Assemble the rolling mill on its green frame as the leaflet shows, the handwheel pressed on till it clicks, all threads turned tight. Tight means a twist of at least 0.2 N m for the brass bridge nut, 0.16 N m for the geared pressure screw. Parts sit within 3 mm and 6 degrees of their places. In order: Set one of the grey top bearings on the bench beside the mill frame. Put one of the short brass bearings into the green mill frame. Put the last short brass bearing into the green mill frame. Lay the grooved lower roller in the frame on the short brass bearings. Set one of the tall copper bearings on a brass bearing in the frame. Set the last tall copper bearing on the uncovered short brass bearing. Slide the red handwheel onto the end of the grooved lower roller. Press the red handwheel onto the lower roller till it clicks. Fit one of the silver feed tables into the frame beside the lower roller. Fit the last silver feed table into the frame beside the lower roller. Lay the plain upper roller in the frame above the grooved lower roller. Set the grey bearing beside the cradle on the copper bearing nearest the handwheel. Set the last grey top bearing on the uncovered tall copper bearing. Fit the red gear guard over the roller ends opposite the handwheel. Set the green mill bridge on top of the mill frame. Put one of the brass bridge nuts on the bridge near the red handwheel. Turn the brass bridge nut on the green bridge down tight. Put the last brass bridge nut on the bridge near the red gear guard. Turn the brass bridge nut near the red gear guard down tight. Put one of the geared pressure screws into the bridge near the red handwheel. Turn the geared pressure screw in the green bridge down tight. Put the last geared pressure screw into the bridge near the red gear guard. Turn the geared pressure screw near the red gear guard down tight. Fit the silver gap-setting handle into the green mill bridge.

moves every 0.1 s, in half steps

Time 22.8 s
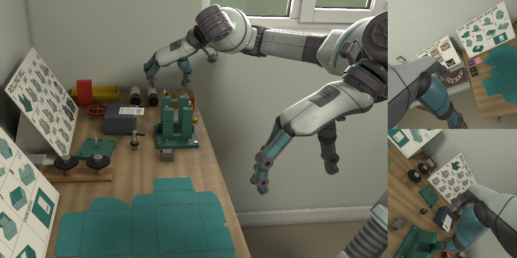C527 R482616565496590543400497498073t521512653i534606655m509606655e561599641 L546590400500600500594500534119t521513652i530370654m506370654e666511346

R497516612490526501500t500509500i500489500m500489500e599382567
R495528613489530502500t500509500i500489500m500489500
R497538615487536503500t500508500i500489500m500489500
R497538617486542505500t500507500i500495500m500495500
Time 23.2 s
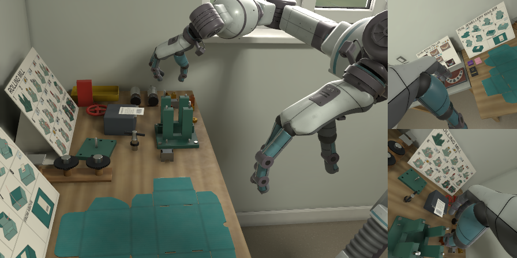C527 R482622590505593536402497521048t521523653i534592655m509592655e581573652 L546590400500600500594501534119t521513652i530370654m506370654e666511346

R498542619484546506500t500502500i500497500m500496500
R496544620485550508500t500499500m500499500
R497544617485552510500t501505499i499495500m500495499
R498544619486552512500t500502500i500499500m500499500
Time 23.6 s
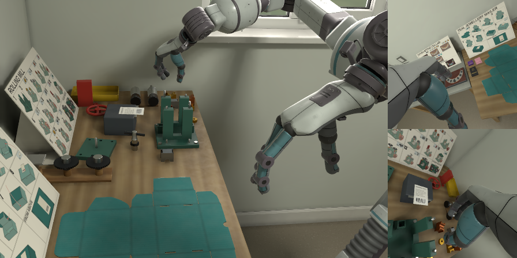C527 R481632615511597521417497556041t521527653i534588655m509588654e592558654 L546590400500600500594500534119t521513652i530370654m506370654e666511346

R499542620486552512500
R501544619489550512500m500502500
R501544619492546512500i500501500m500501500
R498546619495540512500
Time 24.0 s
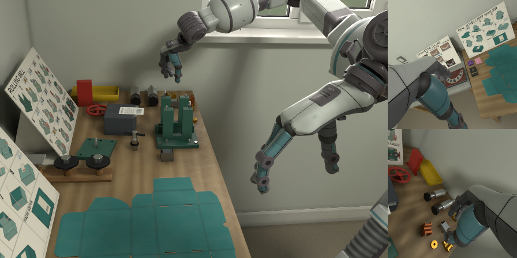C527 R482641641508599508444498583040t521528653i534588655m509588654e596553654 L546590400500600500594500534119t521513652i530370654m506370654e666511346

R499548618496536511500
R501550613498530510500
R500550606499524508500
R500550594501518507500
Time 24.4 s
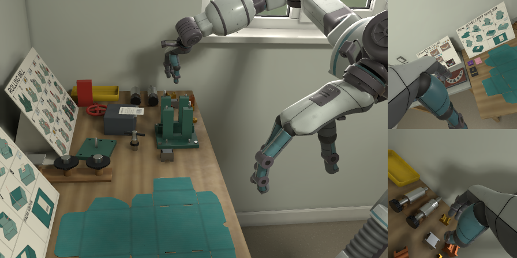C527 R481652666502600504465497594040t521528653i534588655m509588654e596554654 L546590400500600500594500534119t521513652i530370654m506370654e666511346

R498550579500512506500
R499550559501510504500
R500548543501508502500
R499542523501504502500
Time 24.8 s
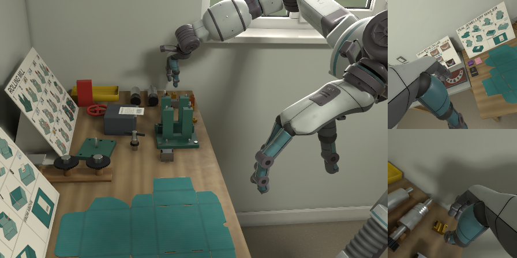C527 R481662681500600503473497596040t521528653i534588655m509588654e594558654 L546590400500600500594500534119t521513652i530370654m506370654e666511346

R499534508
R498520501
hold
hold
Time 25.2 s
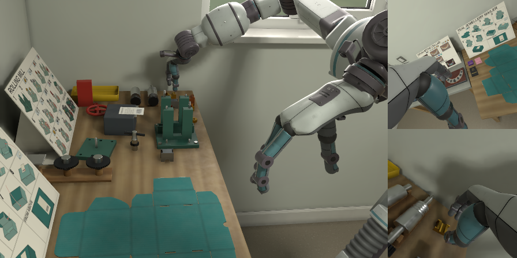C527 R481667682499600503474497596040t521528653i534588655m509588654e592561654 L546590400500600500594500534119t521513652i530370654m506370654e666510347

hold
R496512498
R492524497
R488532495
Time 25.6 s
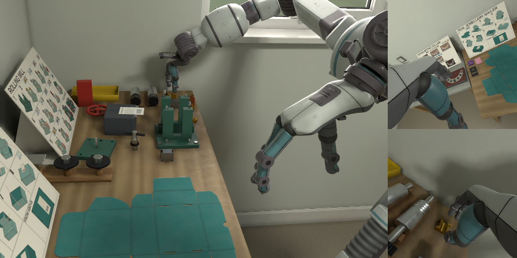C527 R480669681499600503474497596040t521528653i534588655m509588654e591562654 L547590400500600500594500534119t521513652i530370654m506370654e666510346

R489534496
R493532498
R499528498
R500522500
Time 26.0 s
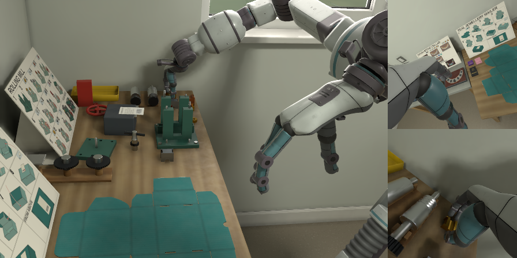C527 R479676681499600503474497596040t521528653i534588655m509588654e588567654 L546590400500600499594500534119t521513652i530370654m506370654e666510346

R500516500
R500508500
hold
Rt500503500i500498500m500498500
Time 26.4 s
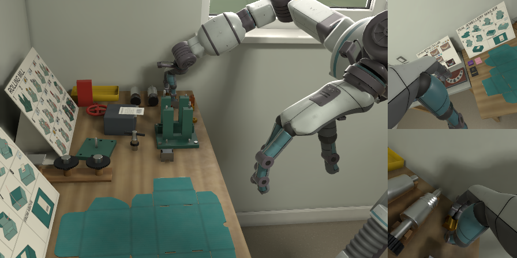C527 R479678681499600503474497596040t521528653i534588655m509588654e587568654 L546590400500600500594500534119t521513652i530370654m506370654e666510347

Rt500506500i500495500m500495500
Ri500495500m500495500
Rt500506500i500495500m500495500
Rt500505500i500495500m500495500
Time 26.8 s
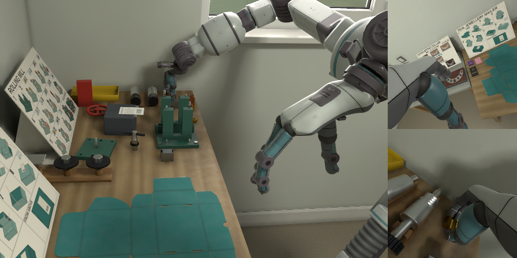C527 R479678681499600503474497596029t521533654i534582655m509582655e587568654 L546590400500600500594500534119t521513652i530370654m506370654e666510346

Rt500505500i500495500m500495500
Rt500506500i500494500m500495500
Rt500503499i500499500m500499500
Rt501510497i499497498m500497498
Rt501517495i499493497m499494497
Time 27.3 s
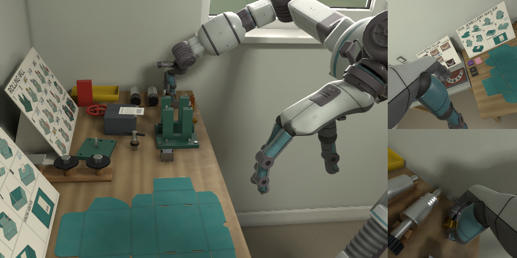C527 R479678681499600503474497596024t521535654i534579655m509579655e587568654 L546590400500600500594500534119t521513652i530370654m506370654e666510346

Rt502521494i499491497m499492496
Rt502519495
Rm500492497
hold
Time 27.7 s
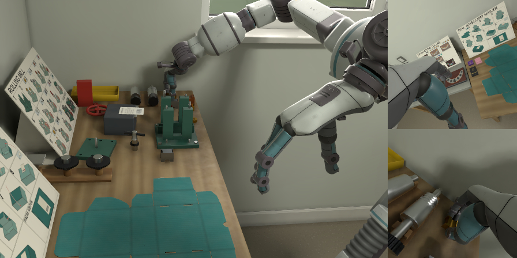C527 R479678681499600503474497596022t521536653i534579654m509579654e587568654 L546590400500600500594500534119t521513652i530370654m506370654e666510346

hold
R500486500
R500468497
R501454483501502502500
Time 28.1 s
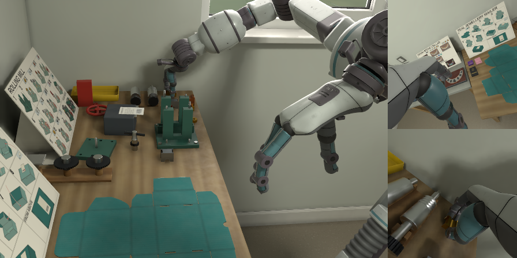C527 R479674680499600503474496597022t521537653i534579654m509579654e588566654 L546590400500600499594500534119t521513652i530370654m506370654e666510346

R504448465
R506444444500502500500
R508446427
R509446413499504498500
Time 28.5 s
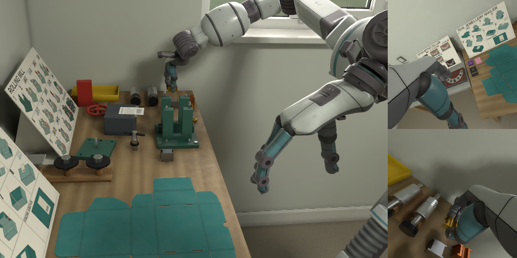C527 R480662667498600504476496597022t521537653i534579654m509579654e592561654 L546590400500600499594500534119t521513652i530370654m506370654e666510347

R508444403e504502502
R507442396499506498500
R510444393499506498500
R510446390500506497500
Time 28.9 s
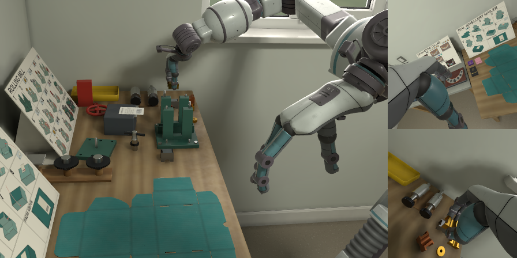C527 R482650644498600504480496598022t521537653i534579654m509579654e592561654 L546590400500600499594500534119t521513652i530370654m506370654e666510347

R510448390500506497500
R510452393499506498500
R509458399497506497500
R507466408
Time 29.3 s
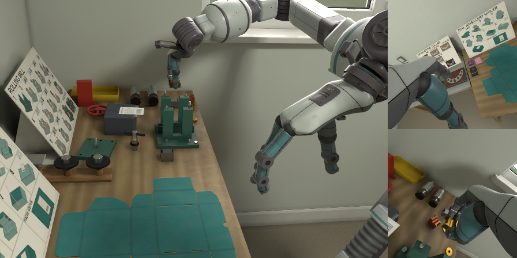C527 R484640622499600504484496599022t521537653i534579654m509579654e587568654 L546590400500600499594500535119t521513652i530370654m506370654e666510347

R505476418499502498500
R506490431
R505504442
R504516465
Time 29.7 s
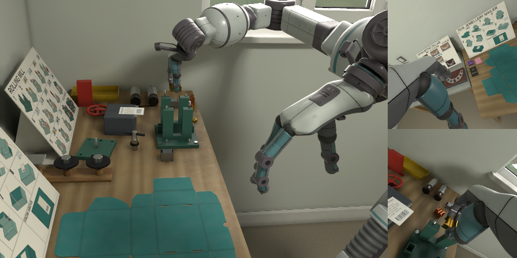C527 R486638608498600503485496599022t521537653i534579654m509579654e579577652 L546590400500600499594500534119t521513652i530370654m506370654e666510347

R500522484
R500516497
R502506499499502498500
hold
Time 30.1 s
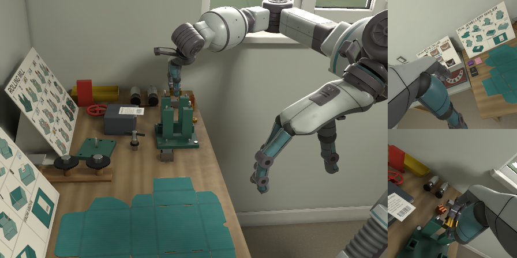C527 R486641607500600503486497599022t521537653i534579654m509579654e578580651 L546590400500600499594500534119t521513652i530370654m506370654e666510347

R499498498500500500500
hold
R498502501498500501500
R498506501
R498508501498500501500
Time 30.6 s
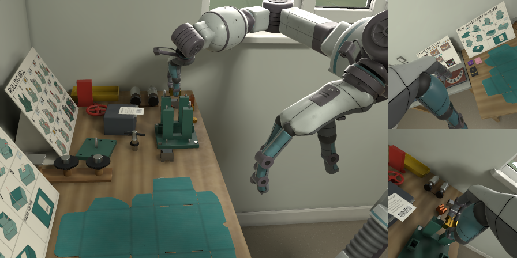C527 R485642607499600502486497599022t521537653i534579654m509579654e578580651 L546590400500600500594500534119t521513652i530370654m506370654e666510346

R500508500
R500506500
R500506500
R500506500
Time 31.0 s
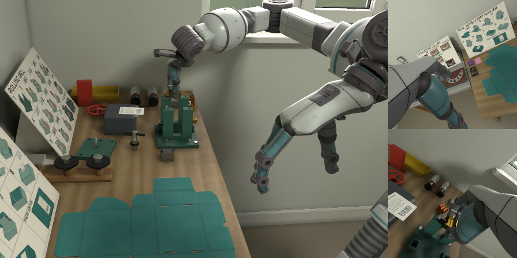C527 R485644607499600502486498599022t521537653i534579654m509579654e578580651 L546590400500600500594500534119t521513652i530370654m506370654e666510346

R500506500
R500506500
R500506500
hold
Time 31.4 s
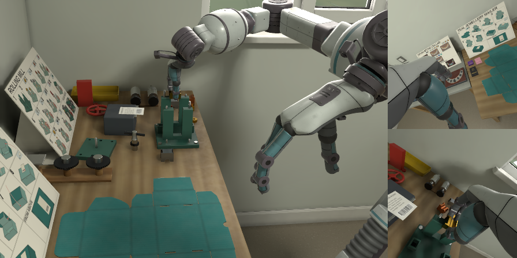C527 R485645607499600502486498599022t521537653i534579654m509579654e578580651 L546590400500600500594500534119t521513652i530370654m506370654e666510346

hold
hold
R499510498
R499518498
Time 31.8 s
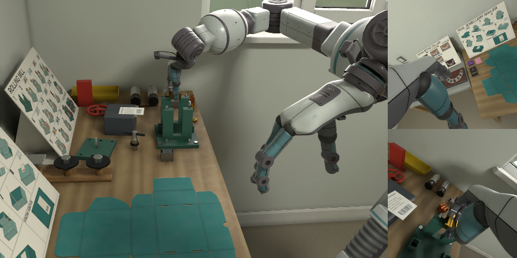C527 R485646607499600502486498599022t521537653i534579654m509579654e578580651 L546590400500600499594500534119t521513652i530370654m506370654e666510347

R499526498
R499530498
R499534498
R499540498
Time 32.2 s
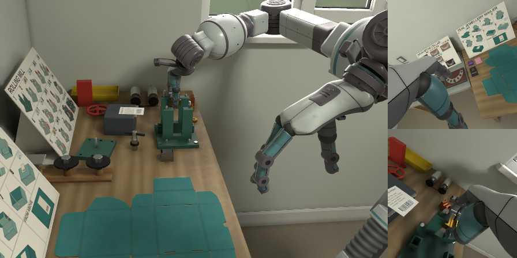C527 R485652607499600502486498599022t521537653i534579654m509579654e577581651 L546590400500600499594500534119t521513652i530370654m506370654e666510347

R499546498
R499548498
R499546498
R499540498
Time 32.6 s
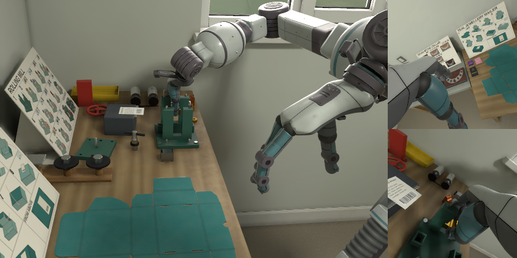C527 R485662607499600502486498599022t521537653i534579654m509579654e576584650 L546590400500600499594500534119t521513652i530370654m506370654e666510346

R499532498
R499526498
R499522498
R499516498
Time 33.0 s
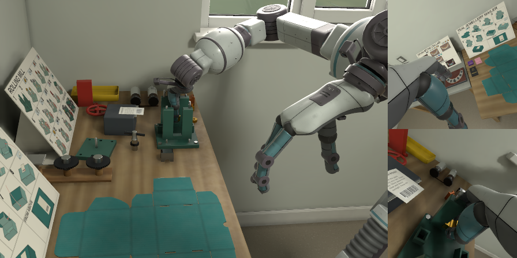C527 R485668607499600502486498599022t521537653i534579654m509579654e575587650 L546590400500600499594500534119t521513652i530370654m506370654e666510346

R499508498
R499502498
hold
R497500500
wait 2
